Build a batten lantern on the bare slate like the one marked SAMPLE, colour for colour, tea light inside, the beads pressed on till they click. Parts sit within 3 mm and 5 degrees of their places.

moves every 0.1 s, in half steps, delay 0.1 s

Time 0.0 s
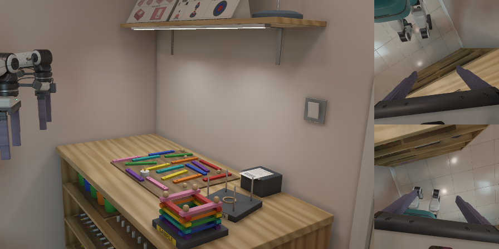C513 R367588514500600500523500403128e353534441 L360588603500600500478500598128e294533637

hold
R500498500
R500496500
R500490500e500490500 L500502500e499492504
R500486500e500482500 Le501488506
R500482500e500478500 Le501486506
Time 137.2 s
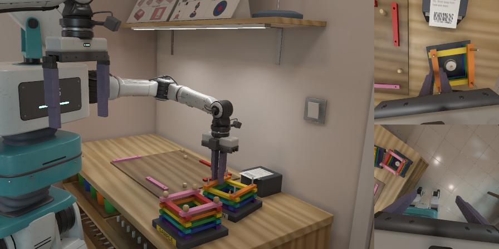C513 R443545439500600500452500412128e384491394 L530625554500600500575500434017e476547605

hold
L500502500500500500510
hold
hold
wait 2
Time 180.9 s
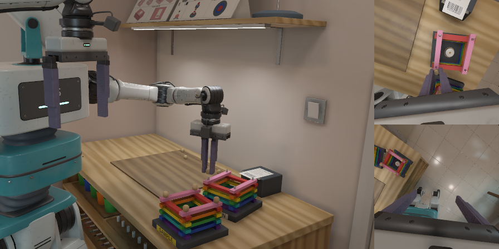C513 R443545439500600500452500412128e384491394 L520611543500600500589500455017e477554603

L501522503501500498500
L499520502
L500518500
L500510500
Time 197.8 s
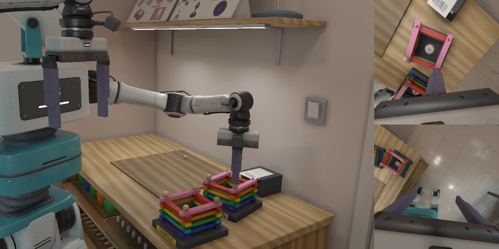C513 R442545439500600500452500412128e384491394 L542613526500600501598500480000e490559578

L500526500
L500530500
L500532500
hold
L500524500
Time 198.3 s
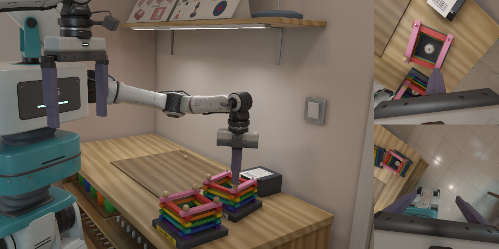C513 R442544439500600500452500412128e384491394 L542613526501600500598499480000e490559578

L500512500
L500504500
L500498500
L500496500500500500525
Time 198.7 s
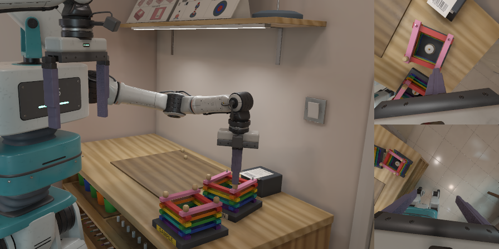C513 R442545439500600500452500412128e384491394 L542613526500600501598500480000e490559578

hold
hold
hold
hold
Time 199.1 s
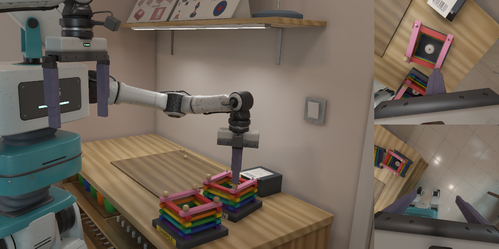C513 R443545439500600500452500412128e384491394 L542612526500600501598500480008e490559578

hold
L500504500
L500514500
L500520500
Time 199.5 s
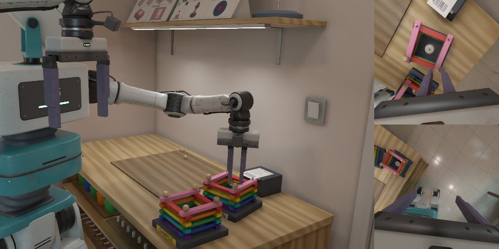C513 R443545439500600500452500412128e384491394 L542613526500600501598500480025e490559578

L500518500
L500512500
L500506500
L500504500
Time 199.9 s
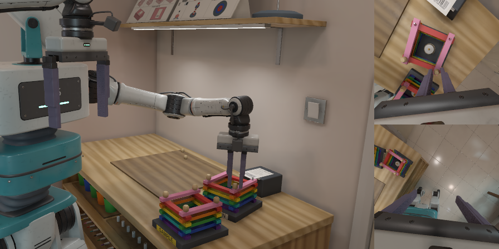C513 R443545439500600500452500412128e384491394 L542616526500600501598500480025e490560578

L500502500500500500475
hold
hold
hold
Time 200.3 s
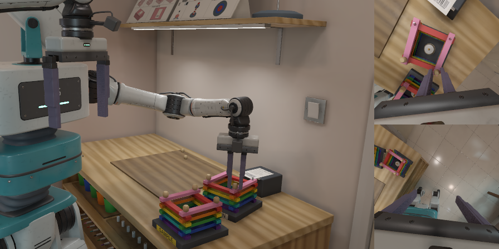C513 R443545439500600500452500412128e384491394 L542617526500600501598500480025e490560578

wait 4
L500498500
hold
L500496500
hold
hold
L500496500500500500510
hold
hold
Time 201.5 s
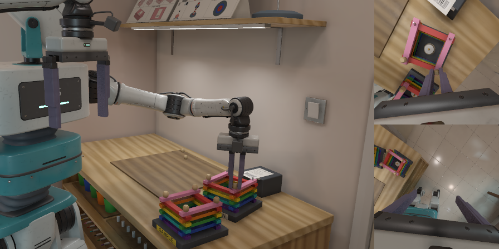C513 R443545439500600500452500412128e384491394 L542617526499600501598501480017e490560578

hold
hold
L500502500
L500494500
L500478500
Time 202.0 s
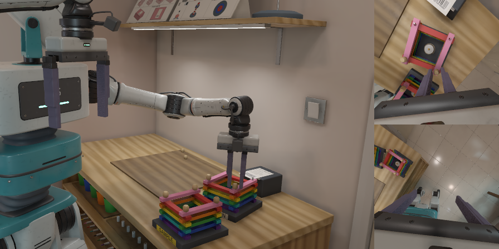C513 R443545439500600500452500412128e384491394 L542616526500600501598501480027e490560578

L497466510
L491468527
L484476554500498500500
L477486582
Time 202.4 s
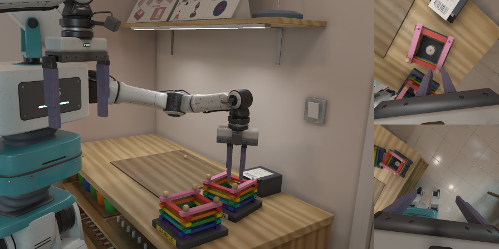C513 R443545439500600500452500412128e384491394 L540610530500600501598500480027e488557583

L473492600500498500500
L471496606499496502500
L470498605499496502500
L470504605
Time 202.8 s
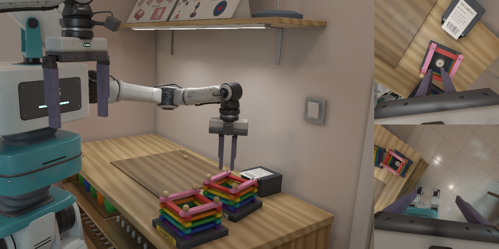C513 R443545439500600500452500412128e384491394 L535608551500600500598500483027e477553602

L470508605502498501500
L470510605502496501500
L471514604500496500500
L471518604499496502500
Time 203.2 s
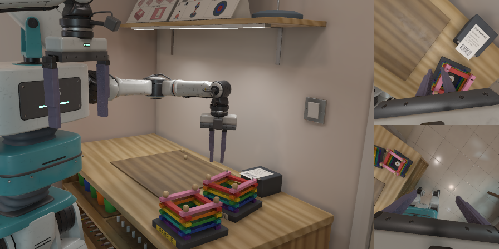C513 R443545439500600500452500412128e384491394 L529609572500600501599500484027e467546613

L471518604499496502500
L472520605500496500500
L472522605e450458521
L471522604502496501500e456466516
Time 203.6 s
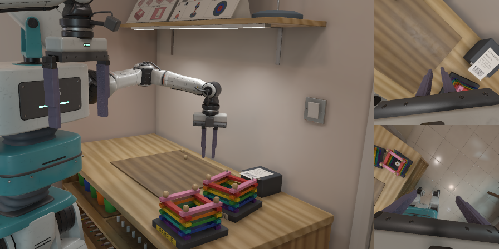C513 R443545439500600500452500412128e384491394 L522614597500600500599500487027e451532623

L472522602e463470511
L472524602500496500500e469480509
L472526602
L472526602500496500500
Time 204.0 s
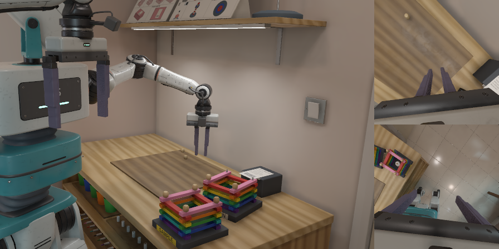C513 R443545439500600500452500412128e384491394 L516619617499600500599501490027e445528625

L471526604
L472526602503498499500
L472528602503496499500
L472528602
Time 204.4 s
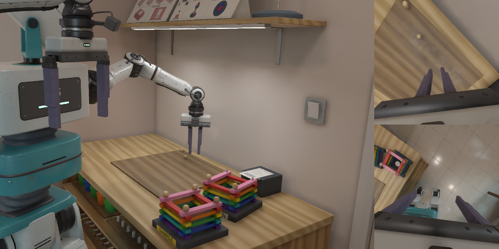C513 R443545439500600500452500412128e384491394 L509625642500600500600500492027e443527625

L474528598500498500500
L474526594500496500500
L479522578
L485514556
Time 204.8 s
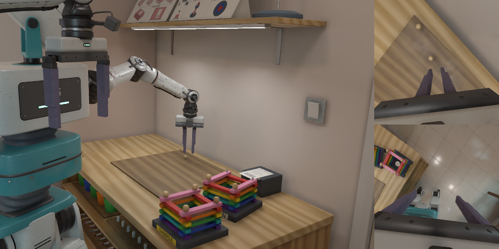C513 R443545439500600500452500412128e384491394 L503631663500600500600500495027e447533625

L492508533
L495504516
hold
L499502502
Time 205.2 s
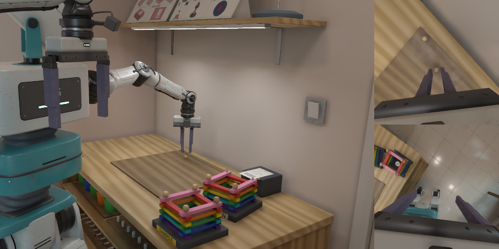C513 R443545439500600500452500412128e384491394 L502633669500600500600500495027e449536624

hold
hold
hold
L501516498500498500500
L499530497
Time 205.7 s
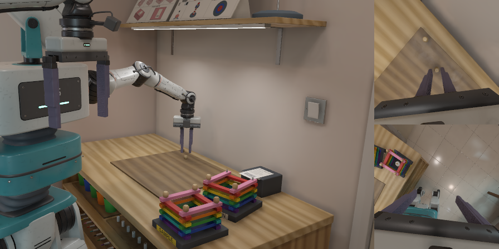C513 R443545439500600500452500412128e384491394 L501633669500600500600500495027e449536624

L499532497
L500524500
L500518500
L500512500
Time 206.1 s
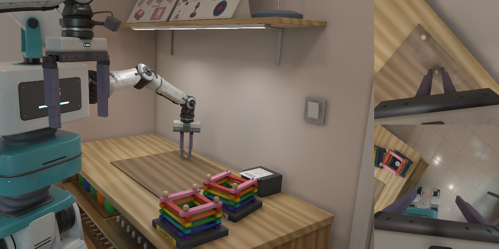C513 R443545439500600500452500412128e384491394 L501639669500600500600500496027e452538623

hold
hold
L500500500500500500473
hold
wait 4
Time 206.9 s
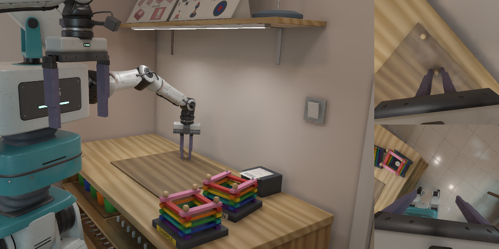C513 R443545439500600500452500412128e384491394 L501641669500600500600500496027e453539623

hold
hold
hold
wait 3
L500484500
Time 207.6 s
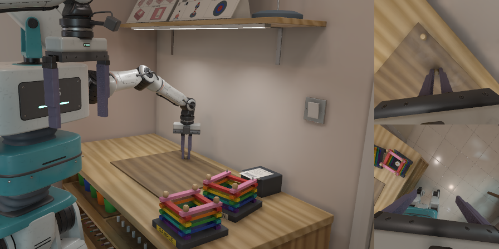C513 R443545439500600500452500412128e384491394 L501641669500600500600500496017e453539623

L502468492
L512454468
L525446443
L536446424500502500500e472472509
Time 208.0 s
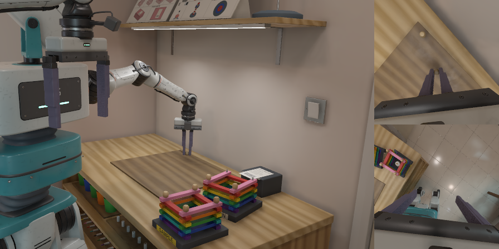C513 R442545439500600500452500412128e384491394 L504631662500600501600500496017e447533625

L541454412500504500500
L544460410500504500500
L542462411497504501500
L544466407497504501500
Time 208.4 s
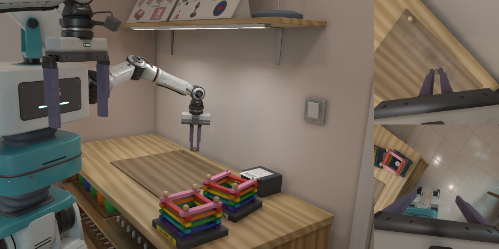C513 R443545439500600500452500412128e384491394 L512623646500600501600500494017e445529625

L543470405498504499500
L542470406500504500500
L544470407
L545474406500504500500
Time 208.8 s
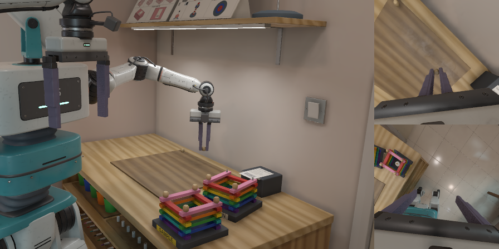C513 R442545439500600500452500412128e384491394 L523615623500600501600500491017e450531623

L545476406498504499500
L543478405498504499500
L546480404
L546482404500504500500
